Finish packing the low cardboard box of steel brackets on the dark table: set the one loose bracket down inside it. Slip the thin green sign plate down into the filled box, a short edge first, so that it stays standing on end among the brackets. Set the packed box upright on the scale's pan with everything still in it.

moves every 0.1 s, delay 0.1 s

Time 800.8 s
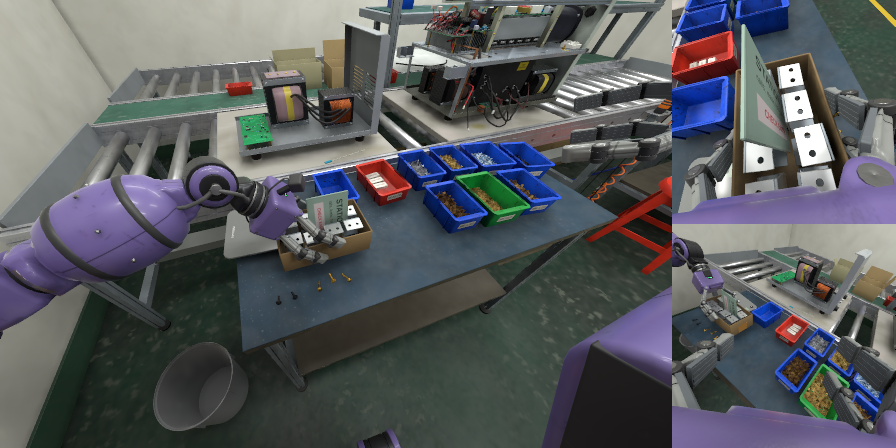C548 R587541340431547556563501578128e631578252 L485597339567571523533500406113e385562261

L451499492500501500500e478492470
L459499493500501500500e483492475
L471499495
L482499498
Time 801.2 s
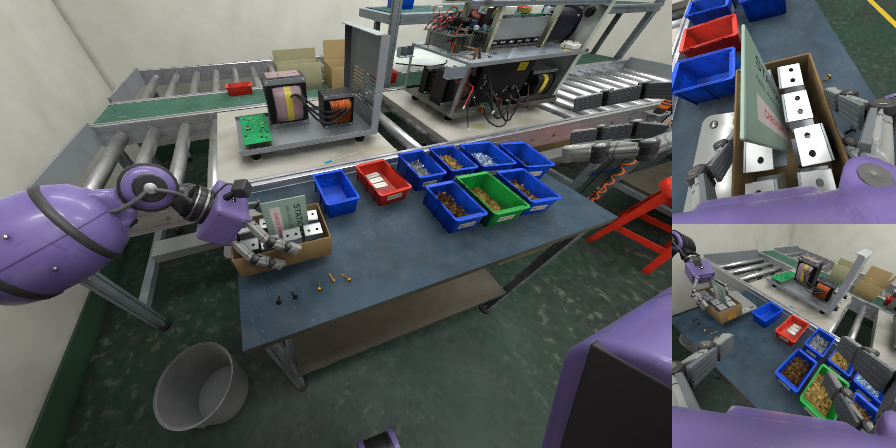C548 R587541340431547556563501578128e631577252 L465597335567571522531500405113e377559250

L492499499
hold
hold
hold
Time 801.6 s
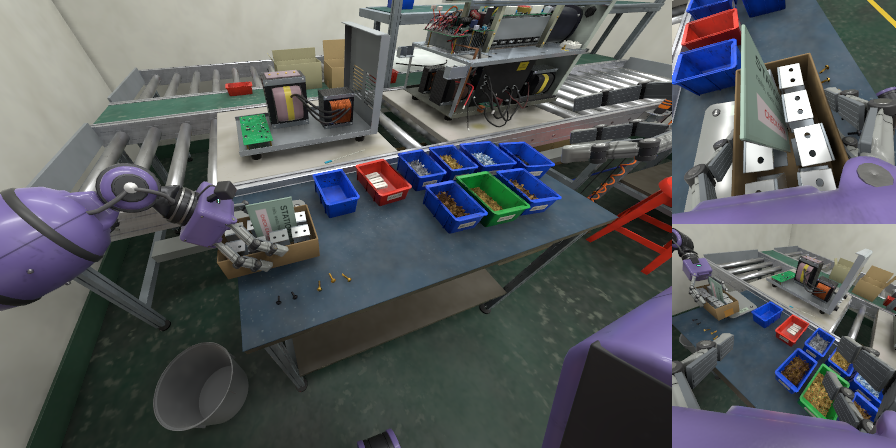C548 R587541340431547556563501578128e631577252 L462597335567571522531500405113e377559249

L497499504
L494499508500501500500
L489499514500502500500
L484499521500502500500
